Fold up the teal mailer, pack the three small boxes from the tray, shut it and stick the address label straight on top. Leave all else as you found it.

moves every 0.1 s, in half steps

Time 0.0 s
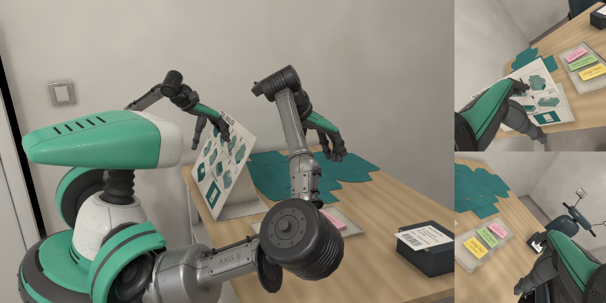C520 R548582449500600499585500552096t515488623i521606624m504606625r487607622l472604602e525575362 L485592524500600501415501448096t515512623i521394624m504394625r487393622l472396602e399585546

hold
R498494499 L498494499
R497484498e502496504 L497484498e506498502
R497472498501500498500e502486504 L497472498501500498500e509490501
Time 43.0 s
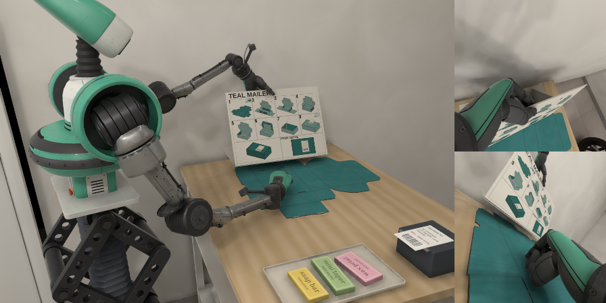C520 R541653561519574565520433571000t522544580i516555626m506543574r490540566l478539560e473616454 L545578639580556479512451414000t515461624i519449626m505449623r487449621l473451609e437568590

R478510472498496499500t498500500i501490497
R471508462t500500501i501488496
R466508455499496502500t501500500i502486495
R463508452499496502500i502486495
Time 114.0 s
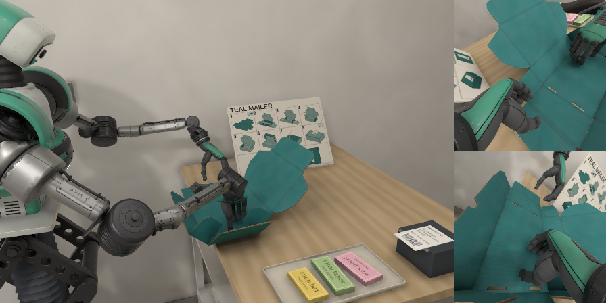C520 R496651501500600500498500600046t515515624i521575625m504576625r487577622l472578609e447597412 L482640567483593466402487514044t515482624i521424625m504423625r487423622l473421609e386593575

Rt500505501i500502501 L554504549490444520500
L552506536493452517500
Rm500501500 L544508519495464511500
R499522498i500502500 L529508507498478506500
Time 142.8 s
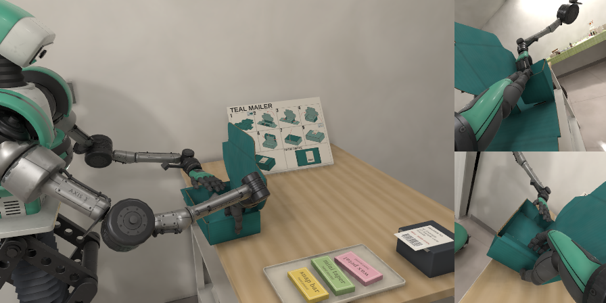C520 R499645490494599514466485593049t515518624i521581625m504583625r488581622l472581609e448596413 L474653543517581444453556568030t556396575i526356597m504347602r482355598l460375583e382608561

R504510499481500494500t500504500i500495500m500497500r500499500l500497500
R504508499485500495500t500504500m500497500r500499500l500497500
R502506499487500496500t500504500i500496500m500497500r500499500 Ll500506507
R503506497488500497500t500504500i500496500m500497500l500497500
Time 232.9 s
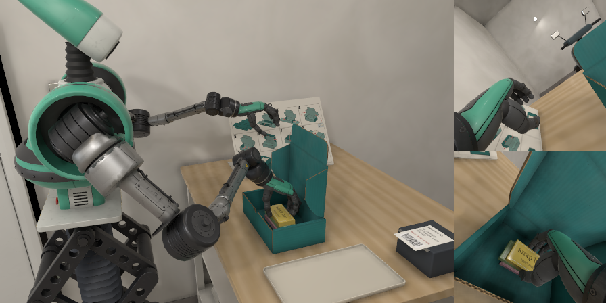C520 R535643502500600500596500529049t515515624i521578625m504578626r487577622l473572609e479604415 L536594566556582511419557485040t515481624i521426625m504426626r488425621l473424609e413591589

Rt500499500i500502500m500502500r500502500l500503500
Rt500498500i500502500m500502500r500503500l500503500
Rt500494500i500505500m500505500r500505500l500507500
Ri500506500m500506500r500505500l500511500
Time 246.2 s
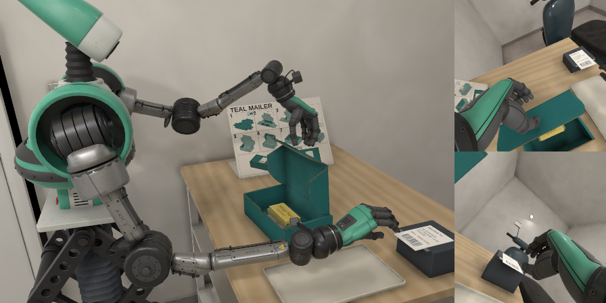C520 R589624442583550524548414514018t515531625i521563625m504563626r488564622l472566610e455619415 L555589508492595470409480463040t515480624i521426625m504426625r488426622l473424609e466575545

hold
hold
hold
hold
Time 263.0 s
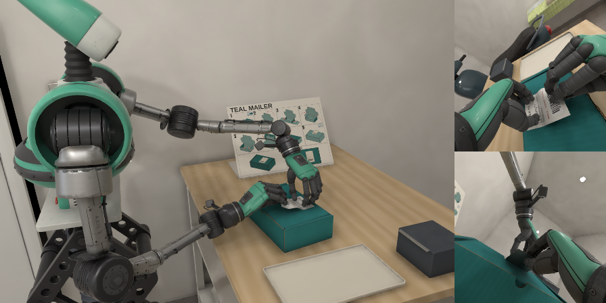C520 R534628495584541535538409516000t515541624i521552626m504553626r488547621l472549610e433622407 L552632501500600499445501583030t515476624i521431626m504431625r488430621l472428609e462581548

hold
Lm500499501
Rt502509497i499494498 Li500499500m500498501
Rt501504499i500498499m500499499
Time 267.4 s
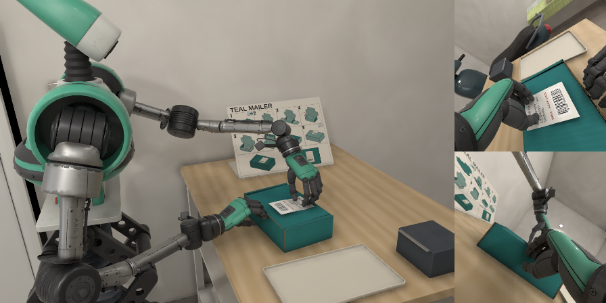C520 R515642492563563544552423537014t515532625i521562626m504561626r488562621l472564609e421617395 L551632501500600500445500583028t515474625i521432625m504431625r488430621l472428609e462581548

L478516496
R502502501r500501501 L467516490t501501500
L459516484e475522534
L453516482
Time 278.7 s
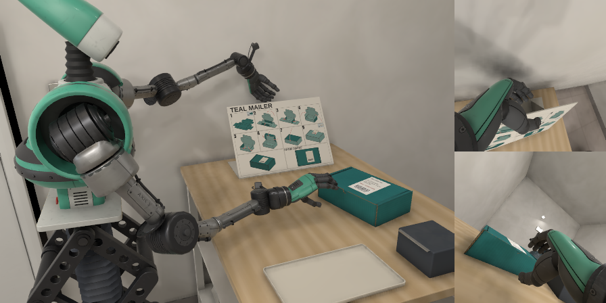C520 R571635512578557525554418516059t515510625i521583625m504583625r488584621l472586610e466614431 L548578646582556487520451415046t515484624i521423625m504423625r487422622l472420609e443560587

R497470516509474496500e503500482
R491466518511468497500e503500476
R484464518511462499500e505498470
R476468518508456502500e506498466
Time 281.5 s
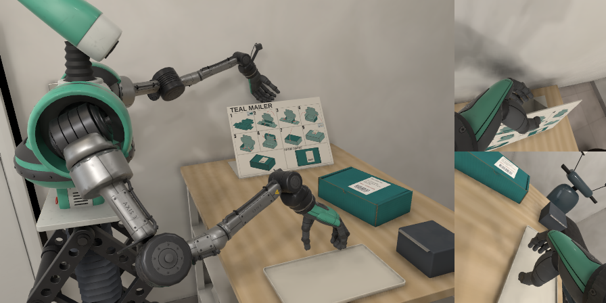C520 R556642455499600500598500521059t515510625i521583625m504583625r488584621l472586610e467606396 L549580645577562483520451415041t515480624i521424625m504424625r487426622l472424609e447555584

R501562502 L506526487t500496500i500505500m500505500r500505500l500506500
R498546506501500498500 L502528486t500497500i500504500m500505500r500505500l500506500
R495528509 L500526487i500504500m500505500
R495512511 L502526486t500496500i500504500m500505500r500503500
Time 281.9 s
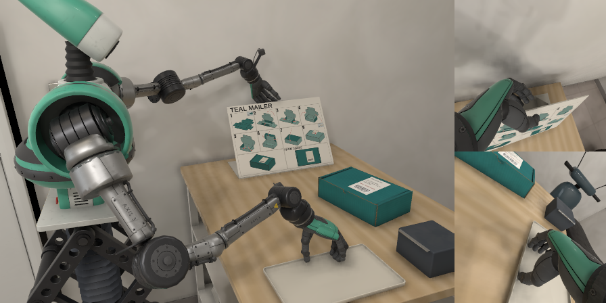C520 R556651456500600500598500521059t514510625i521583625m504583625r488584621l472586610e465609397 L550586643576563483521452415033t515477624i521429625m504429625r487431622l472430609e447558583

R496504515 L504526485i500504500
R497502526 L504528485t500494499m500501500
R495502538t502501499 L502526486t501484496i500508498m500504499r500505500l500504500
R493502552 L502516492t499497500i500504500m500505500l500505500
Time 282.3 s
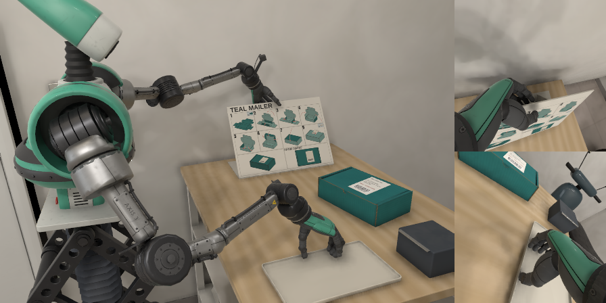C520 R555651460500600500598500521059t513510625i520583625m504583625r488584621l472586610e466609400 L550591640576563483521452415021t516469623i521434625m504432625r487433622l472431609e446562584

R492504562t503501499 L501506498t499500501r500505500l500505500
R492502571t502501500i501500500 Lt499503502i500501501m500504501r500505500l500505500
R493504575 Lt500499501i500504500m500504500r500505500l500505500
R493504581 Lt500497500i500504500m500505500r500505500l501505500
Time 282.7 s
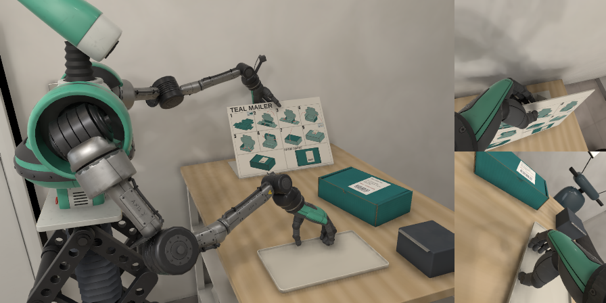C520 R553651476501600500598499521058t515510624i521583625m504583625r488584621l472586610e468611410 L550592639576563483521452415014t515468624i521439625m504439625r487441622l472439609e446563584

R492504585 Lt500496500i500504500m500505500r500505500l501505500
R489504586t502501501i500500501 Lt500496500i500504500m500505500r500505500l500505500
R489504586m500501501e517494557 Lt500496500i500504500m500505500r500506500l500505500
R490506585e526484547 Lt500496500i500505500m500505500l500504500
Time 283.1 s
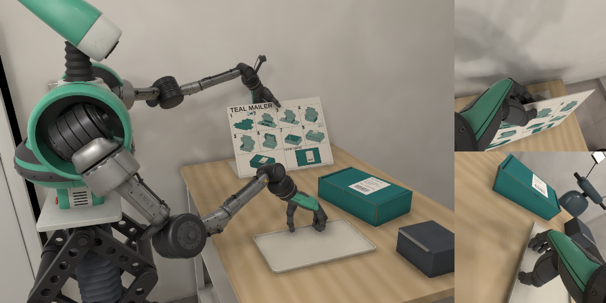C520 R551651494501600500598499522058t515511624i521583626m504583626r488584621l472586610e471610422 L550592639576563483521452415004t515463624i521444625m504446625r487447622l472445609e446563584

R492506579e526480545 Lt500496500i500505500m500505500
R493506573 Lt500501500i500505500r500501499
R493508567 Lt501493498i500503499m500502499r501503499l500503500
R494508557 Lt502481492i499508496m501505497r501503499
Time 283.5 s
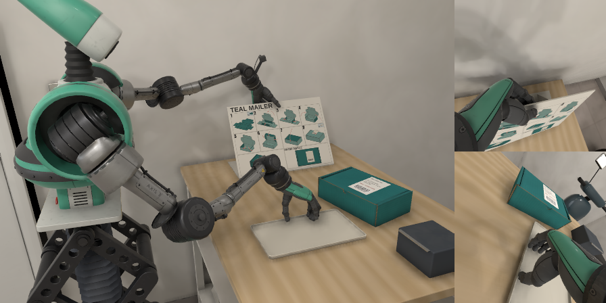C520 R550651507501600500598499522058t515511625i521583626m504583626r488584621l472586610e475607433 L550592639576563483521452415001t515463624i521448626m504448626r487448622l472447609e446563584

R493508546i501500499m500500499 Lt504470486i499512493m501507495r501504498
R497508526 Lt504471485i499513493m501508495r501505498l501502499
Lt503471486m500509495
Lt503472487r500504498
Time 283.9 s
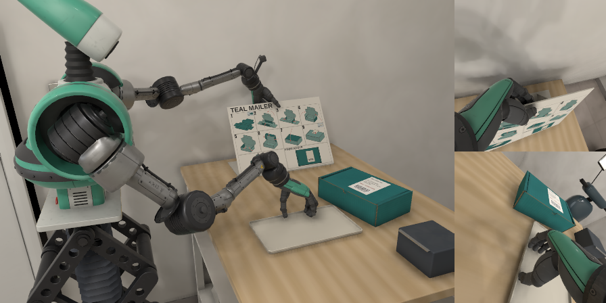C520 R550651513500600499598500522058t514510625i521583625m504583625r488584621l472586610e475605438 L550592639576563483521452415000t515460623i521448624m504448625r488448622l472449609e446563584

hold
hold
Rm500500501
L499500502
Rt503501500i500501501
R498506499500500500500 L501500502
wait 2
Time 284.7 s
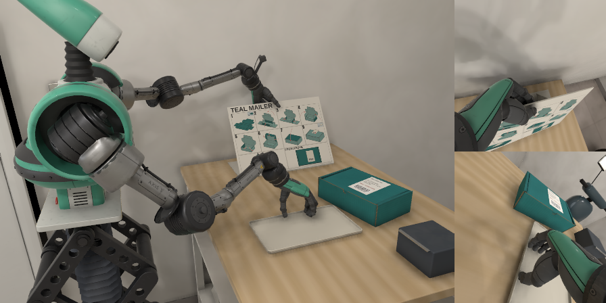C520 R549651513501600500598500522058t515510624i521584626m504583625r488584621l472586610e475605438 L550592640576563483521452415000t515460624i521448624m503448625r487448621l472449609e446563584

L500500500
R501484498501500498500 L500488500
R500444494502496494500 L500468500
R501410482503494490500t500501500e521492458 L498452493498504499500
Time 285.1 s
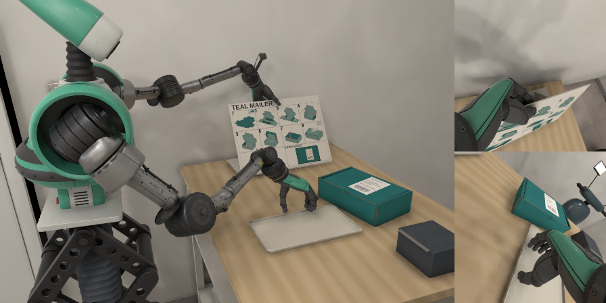C520 R550646513503600500597497523058t517511625i521584626m504583626r488584621l472586610e476606436 L551590640576563483521452415000t515460624i521447624m503448625r487449621l473450609e446562584

R495406459503492490500t498500500e525486435 L492450477498512499500
R490426435502492492500e507500425 L486458463500520500500
R488450413502492492500e485514414 L484464454500528500500
R486470400502492492500 L480478448498532499500
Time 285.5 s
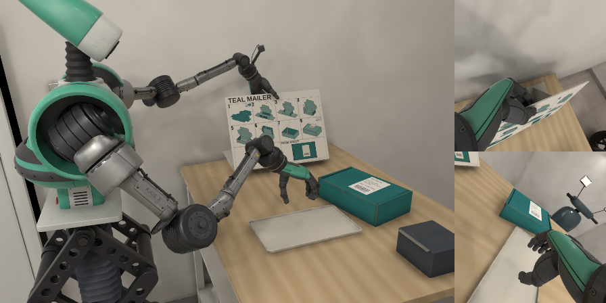C520 R548631501509600503595490528058t515511624i521584626m504583626r488584621l472586610e477606421 L548581633573563474510452413000t515460624i521448624m503448625r487449621l473450608e442562587

R485476394503492490500 L478486446498536499500
R485478394503492490500 L476494441498540499500
R485480394503492490500 L471498435498542499500
R485478394503492490500 L467498434498544499500e459514519
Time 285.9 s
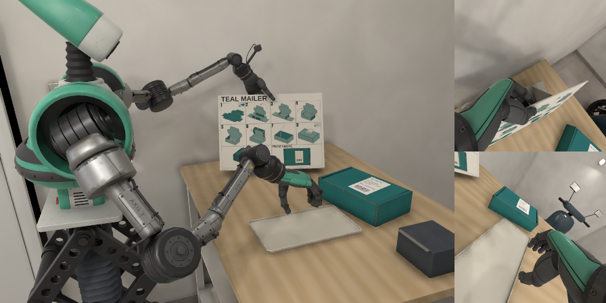C520 R546626480516598506593482533058t515511624i521584626m504583626r488584621l472586610e470607400 L543580620563563455487452413000t515460624i521448624m503448625r487449621l473450608e434567591

R485478394503490490500 L465496434498548499500
R485478396502492492500 L463496433498550499500
R485480396502492492500 L462498431498550499500
R488484419502494492500 L459498434498550499500
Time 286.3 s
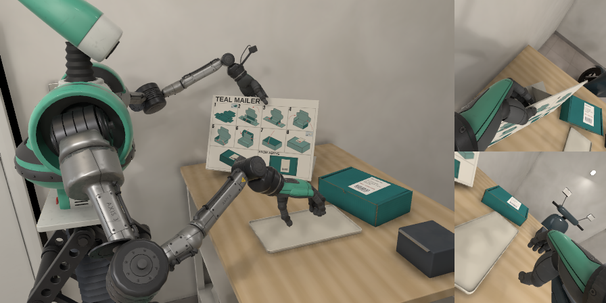C520 R543622456523597510589475538058t515511624i521584626m504583626r488584621l472586610e460599378 L535580603542564435455452424000t515460624i521448624m503448625r487449621l473450608e427569594

R495490461501496496500 L456496435498550499500
L453496438498550499500
R502500501 L455498441498550499500
L454498445498550499500
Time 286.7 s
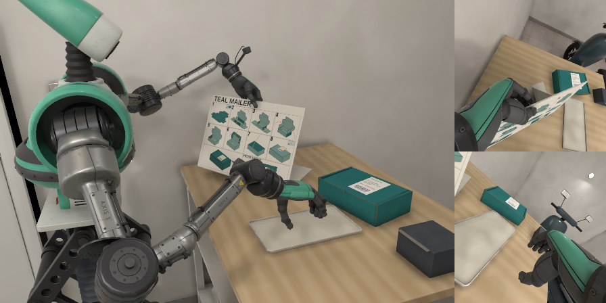C520 R543621453524597510588474539058t515511624i521584626m504583626r488584621l472586610e457595373 L524580590517564425432452444000t515460624i521448624m503448625r487449621l473450608e423571596

L451498446498548499500
L453496449498544501500
L455496454498540501500t503472486i499513495m502510495
L458496459498538499500
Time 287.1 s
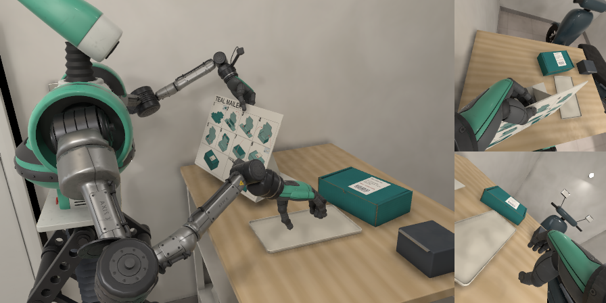C520 R543621453524597510588474539058t515511624i521584626m504583626r488584621l472586610e457595373 L515580581496563423420452465000t515460624i521448624m504448625r487449621l473450608e421572596

L460500465498534499500e491498504
L465504471500530500500
L470514475499526502500
L478518481499518502500
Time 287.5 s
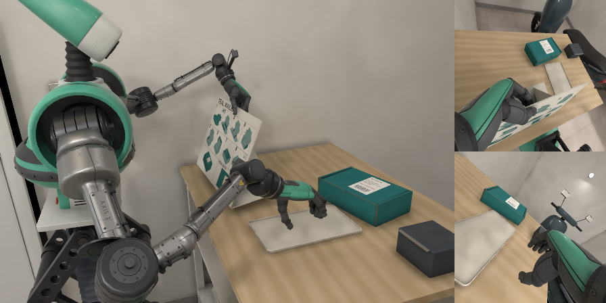C520 R543621453524597510588474539058t515511624i521584626m504583626r488584621l472586610e457595373 L507582574478563426414452485000t515460624i522448625m505448625r487449621l473450608e418573596

hold
L496500499
hold
hold
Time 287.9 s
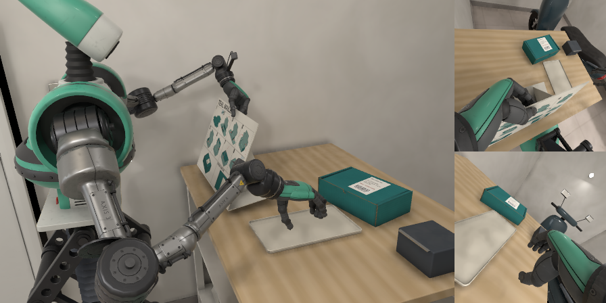C520 R543621453524597510588474539058t515511624i521584626m504583626r488584621l472586610e457595373 L506583573477563426414452486000t516460624i522448625m505448625r487449621l473450608e418573596

L498510493496502505500
L496524486495504509500
L493532481495506511500
L492528483495504511500
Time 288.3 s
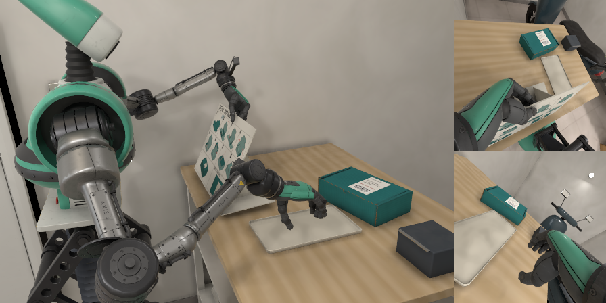C520 R543621453524597510588474539058t515511624i521584626m504583626r488584621l472586610e457595373 L505587571472560425416447490000t515460624i522448625m505448625r487449621l473450608e419575596

L495524488
L499520496
L500514500
L500510500
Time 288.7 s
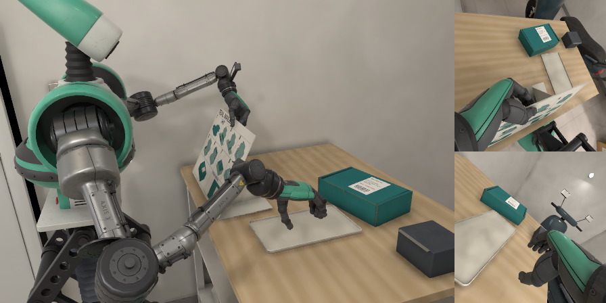C520 R543621453524597510588474539058t515511624i521584626m504583626r488584621l472586610e457595373 L504592569470558424417445491000t516460624i522448625m505448625r487449621l473450608e418577595

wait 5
L498498499
hold
hold
hold
hold
L498502499t502478491i499510496m500508496r501502499
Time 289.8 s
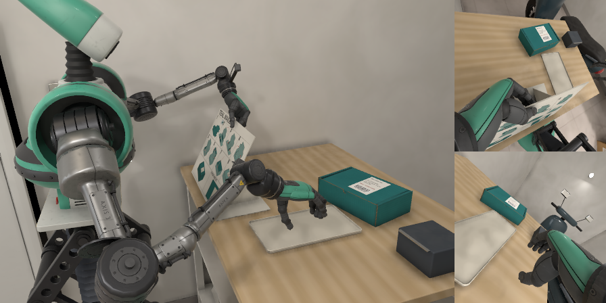C520 R543621453524597510588474539058t515511624i521584626m504583626r488584621l472586610e457595373 L504592569470558424417445491000t516460624i522448625m505448625r487449621l473450608e418577595

Lt501492498i499503499m500503499r500501500
Lt500501500i500499500m500499500r500499500l500499500
Li500499500m500499500l500498500
Lt500501500i500498500m500498500r500498500l500497500
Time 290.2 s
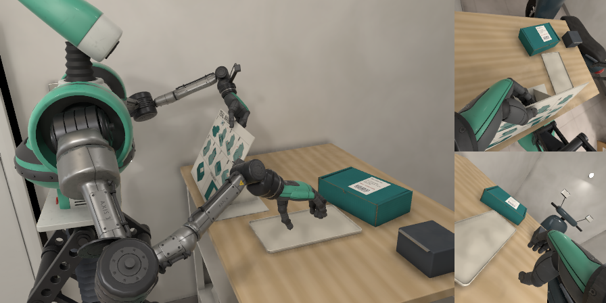C520 R543621453524597510588474539058t515511624i521584626m504583626r488584621l472586610e457595373 L504593569470558424417445491002t516463624i522446625m505446626r487448621l473449608e418577595

Lt500502500i500498500m500498500r500497500l500497500
Lt500505500i500494500m500492500r500492500l500494500
Lt499511500i500487500m500488500r500488500l499489501
Lt499515500i499482499m499488499r500484500l499484501
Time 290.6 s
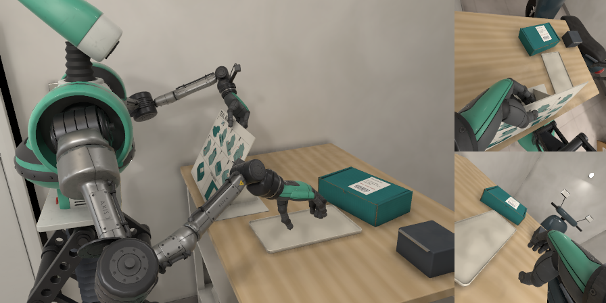C520 R543621453524597510588474539058t515511624i521584626m504583626r488584621l472586610e457595373 L504593569470558424417445491019t515470624i522436625m505436626r487438621l472440609e418577595

Lt499513500i499486500m499487500l500483501
Lt500508500r500490500l500487500
Ll500492500
hold
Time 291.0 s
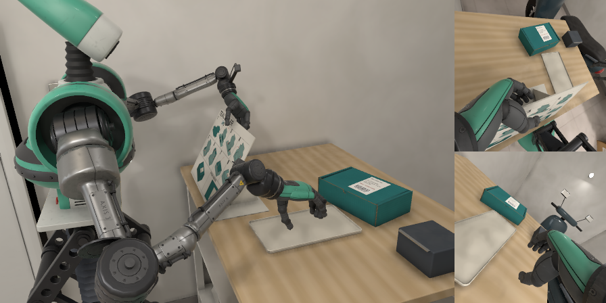C520 R543621453524597510588474539058t515511624i521584626m504583626r488584621l472586610e457595373 L504593569470558424417445491040t515481624i521426625m504426626r487425621l472423609e418577595

hold
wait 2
L510482501t500505500i500495500m500495500r500495500l501495500
L518464503t500510500i500490500m500490500r500490500l501493500
L524454505
